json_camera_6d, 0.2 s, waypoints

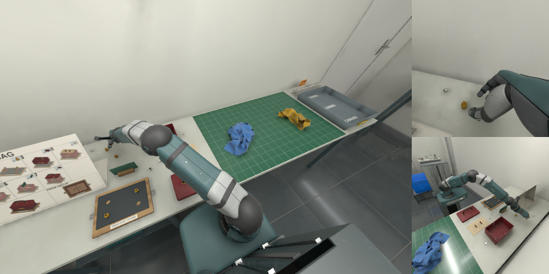R -578 41 827, -57 66 48, -31 -72 62, 18, tips 15 24 125, 15 70 125, 6 44 74. Base. Head -23 49. Camera 712, 0 -65 -76
{"arm": {"position": [-0.578, 0.041, 0.827], "rotation": [-0.759, -0.207, -0.618, -0.311, -0.719, 0.622], "gripper": 0.018, "thumb": [0.015, 0.024, 0.125], "index": [0.015, 0.070, 0.125], "middle": [0.006, 0.044, 0.074]}, "base": [0.000, 0.000, 0.000], "head": [-0.398, 0.859]}

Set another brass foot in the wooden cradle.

{"arm": {"position": [-0.583, 0.038, 0.833], "rotation": [-0.756, -0.206, -0.622, -0.313, -0.721, 0.618], "gripper": 0.017, "thumb": [0.015, 0.024, 0.125], "index": [0.015, 0.069, 0.126], "middle": [0.006, 0.044, 0.074]}, "base": [0.000, 0.000, 0.001], "head": [-0.397, 0.859]}
